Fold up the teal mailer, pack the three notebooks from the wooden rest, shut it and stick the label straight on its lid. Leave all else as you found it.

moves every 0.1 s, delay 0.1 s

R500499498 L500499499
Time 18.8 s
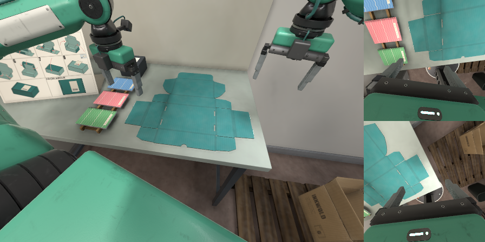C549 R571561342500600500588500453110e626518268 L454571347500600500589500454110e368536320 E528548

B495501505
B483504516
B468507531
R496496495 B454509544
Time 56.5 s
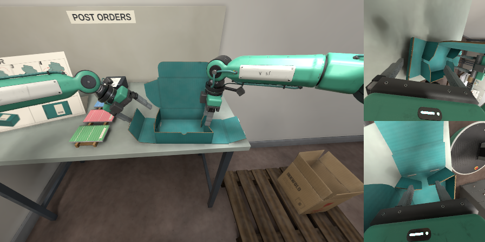C541 R528600367491600497495497400058e609531317 L457596368560577520579438499110e359542292 E501541

L513521504497502500500
L515526503496503501500
L512522501497503502500
L512514499498502502500
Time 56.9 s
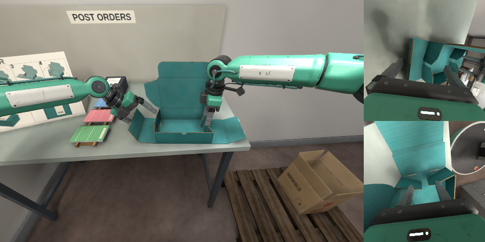C541 R528600367491600497495497400058e609531317 L462605370560579514580439499110e364545298 E501541

L513504499e509498510
L511493499501499499500e505493504
L507486499503497498500
L506482499505496497500
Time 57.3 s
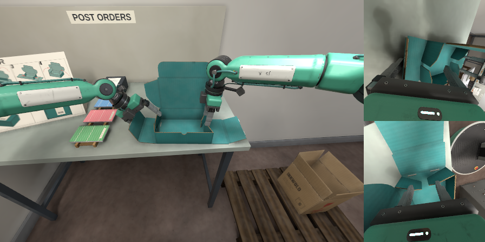C541 R528600367491600498495497400059e609531317 L466604369560578516579439500110e365543300 E501541

L509481499505496495500
L514482499505496495500
L517484499505495495500
L519488499506495495500
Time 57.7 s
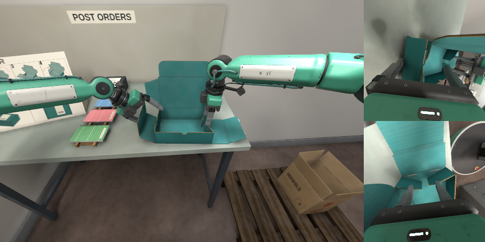C541 R528600367491600498495497400058e609531317 L469598370563574524576435499110e364541298 E501541

L518492498506495494486
L515497499505495495500
L510501499505495497460
L501508499504496498460
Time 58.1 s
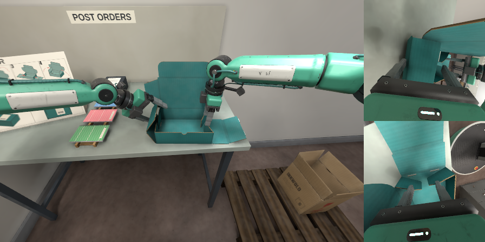C541 R528600367491600497496497400058e609531317 L476596369565567536572430500078e366538298 E501541

L494513499503497499476e497501497
L495513499502498499500e497503498
Le500503501
hold
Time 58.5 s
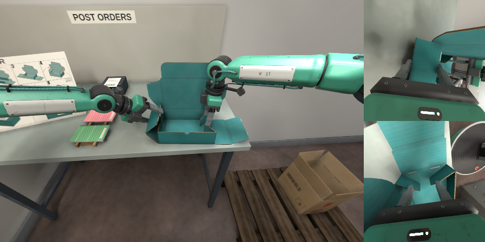C541 R529600368492600498495497400060e609531317 L473599369563566540572431500068e365537297 E501541

hold
R502505496498499500493
R505504496498499500489
R507504496
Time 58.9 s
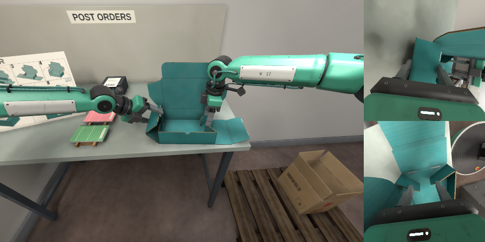C541 R529600368492600498495498400052e609531317 L473599369563566540573431499067e365537297 E501541

R507505495 L504499500500500497513
R507503495 L502496499
R508503496 L500494498500499496511
R508503497 L502490498500499493500
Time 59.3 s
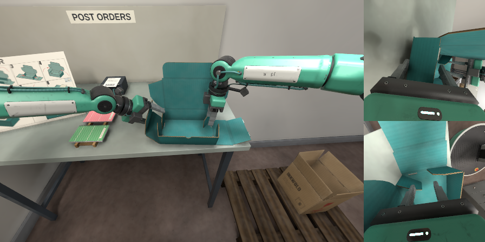C541 R532600366492600498496497400049e611531315 L474598369565565540571429499089e364538297 E501541

R507503498498500500500 L505488499500500490500
L507487499500500487500
R503503500 L507488499500500486500
L508490499500500486500
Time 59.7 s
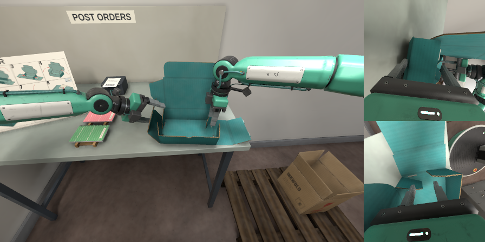C541 R533600366491600497496496400049e613532315 L475594369574554540559419499090e361542295 E501541

L507492500500500488500
L505495500500500493500
L503498499500500497500e500505501
Le502499502
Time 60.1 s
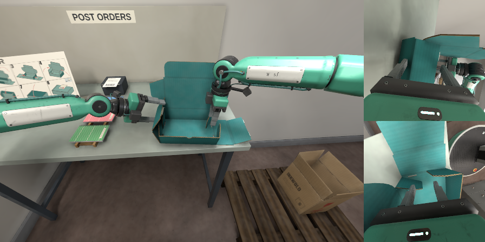C541 R534600366491600497496496400049e613532315 L477591369581543540548412500090e359550293 E501541

L502499499
hold
L499500499500501501500
L482503500499503508500
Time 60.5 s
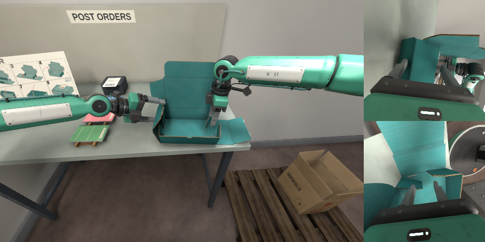C541 R533600366491600497496496400049e613532315 L477591368581544539548412499090e359549293 E501541

L464504500497504516493
L456498496494499520500
L460490491490490520489
L473482488487480514500
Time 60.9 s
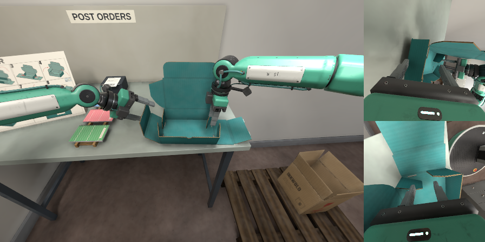C541 R534600366491600497496496400049e613532315 L461591367567565537567427508076e356544286 E501541

L487479487486473508500e503463492
L496480487486470503500e508464497
L502481488486469502500e513467504
L507486489486470501500e519470511
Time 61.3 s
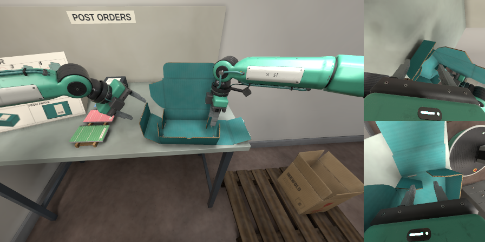C541 R533600366491600497496496400049e613532315 L457584363548576545562435544076e356533284 E501541

L513489492486469501500
L519494495486469501500
L525497497486469501500
L528501498487470501500e548469530
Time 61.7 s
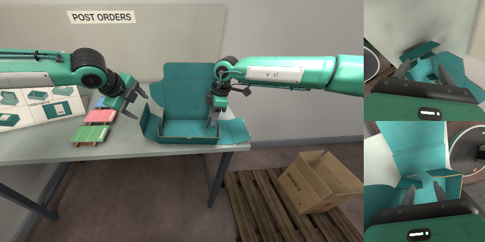C541 R533600366491600497496496400049e613532315 L463580360526585545535448578076e366520290 E501541

L530505498487471501500e550473529
L528519498490478501500e544487529
L523530498495487500500e533500526
L513524498498495500500
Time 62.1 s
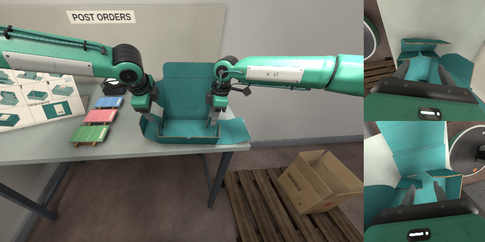C541 R533600366491600497496496400048e613532315 L475587360510592537504462593076e388510305 E501541

L505509498
hold
hold
hold
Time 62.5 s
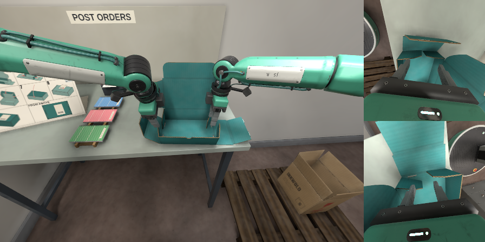C541 R533600366491600497496496400049e613532315 L477589360510592537503463593076e390510306 E501541

hold
hold
L499500500
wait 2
L500499499
hold
L500503499
L499510500500499500500
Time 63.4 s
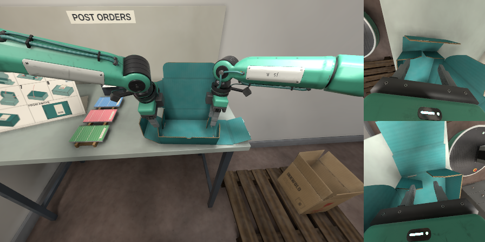C541 R533600366491600497496496400049e613532315 L477589360510592537503463593076e389511306 E501541

L499514501
L499512500
L500508502
L501504507
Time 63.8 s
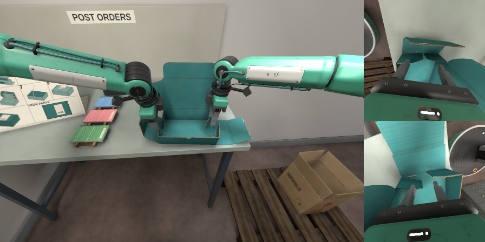C541 R533600366491600497496496400049e613532315 L476594360509592537502463593076e390513308 E501541

L502503510
L503504512
L502506509
L502507505
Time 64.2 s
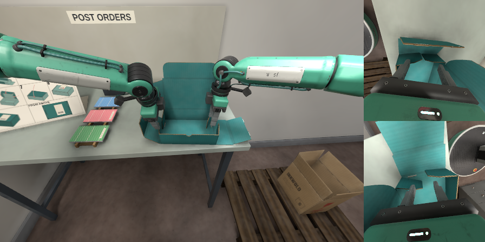C541 R533600366491600497496496400049e613532315 L477595364509593537502463593075e391515310 E501541

L501509502495500500500e506504506
L501511502485499500500
L502512502478499500500
L502511502477500500500
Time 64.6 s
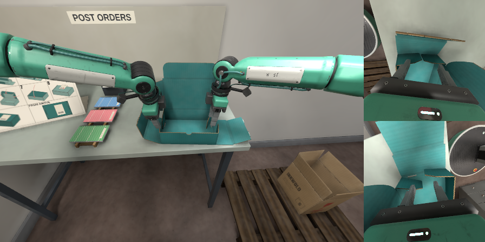C541 R533600366491600497496496400049e613532315 L477598366509597523502477597075e394518313 E501541

L502508500482500500500
L501504499489500500500
L501501499495500500500
R501501499
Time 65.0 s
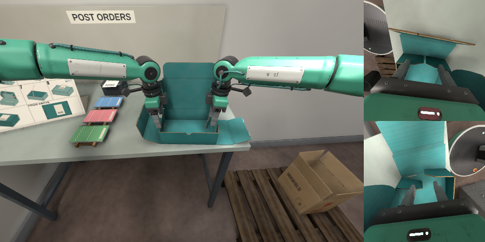C541 R533600366491600497496496400049e613532315 L477600366509600500502500600076e396523317 E501541

R501499499
R501497499
R500493499 L500500499501500500494
R500488498 L500500499
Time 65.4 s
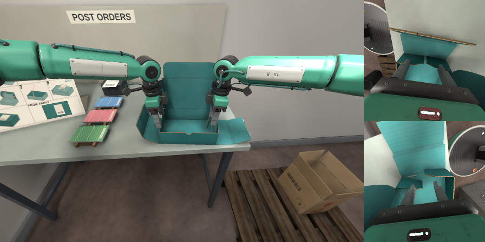C541 R534600366491600496496496400049e613532314 L477600366509600499502500600076e397523317 E501541

R504482495501498500486 L501500499500500500494
R513477492503493499500
R521479492505485498482 L502500498
R524489495508476498500 L502500498
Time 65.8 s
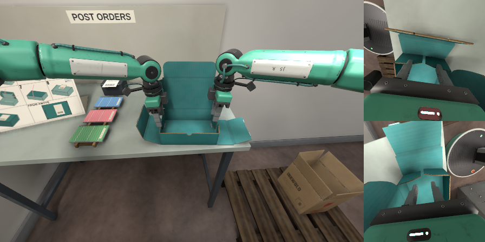C542 R536593364492600497500497400035e615529312 L477600366509600500502500600064e397523317 E501541

R525498497510470497495e520502486
R524501499511468496500e520502485
R523500499511468496494 L500502499
R523501499511468497500 L500504499
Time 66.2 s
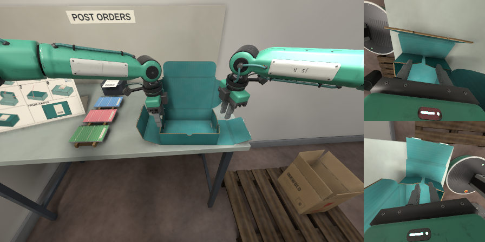C541 R547591363495599510544511411017e627529303 L478600366509600500502500600064e397523317 E501541

R523501499511468497495 L500505499
R522501499511468496500
R522501499511468496496e523510479
R522502500511468497500e524511476
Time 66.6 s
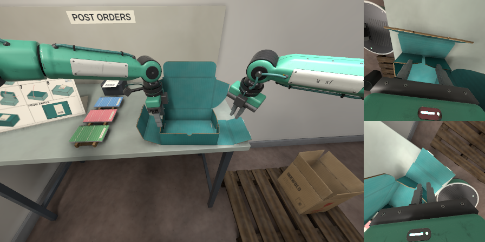C541 R556592363492597523579520443006e637534295 L478600366509600500502499600064e397523317 E501541

R525504500511468497494
R528508500511468497500
R532515503510473498500
R536525506506484501500
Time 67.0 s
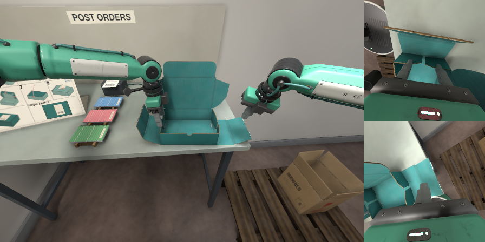C541 R566594363484593532596522482000e645539286 L478600366509600500502499600064e397523317 E501541

R529524506503493502500
R514513503
hold
hold
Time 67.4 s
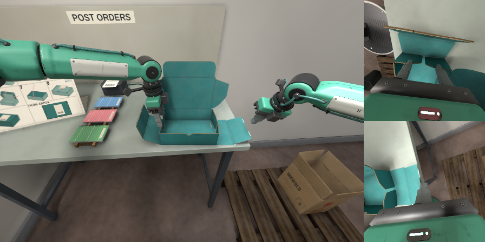C541 R577602365478591535597525498000e651547278 L478600366509600500502499600064e396523317 E501541

R499499499
hold
R499501500
R498514501500499501500
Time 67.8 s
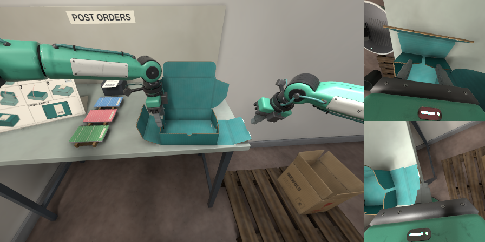C541 R577602365478591535597524498000e652547278 L478600366509600500502499600064e397523317 E501541

R497526502500498502500e498506505
R494527502500498502500
R490519501500499502500
R490509500500500502500
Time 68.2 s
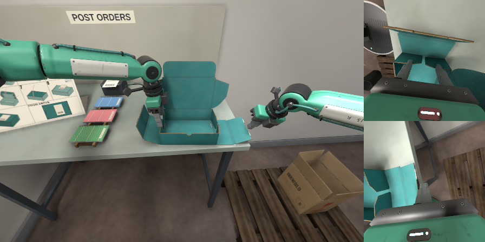C541 R576612366475591534596527500000e651549279 L478600366509600500502499600064e397523317 E501541

R492499499500500503500
R492490499500500504500
R491484499500500504520
R491481500500500505500
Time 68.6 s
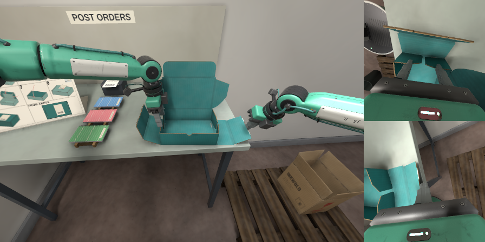C541 R572611366471589534595531500000e651550280 L478600366509600500502499600064e397523317 E501541

R492480501500500507537
R487477502500500510500
R480475503500500513517
R475478503500500515500
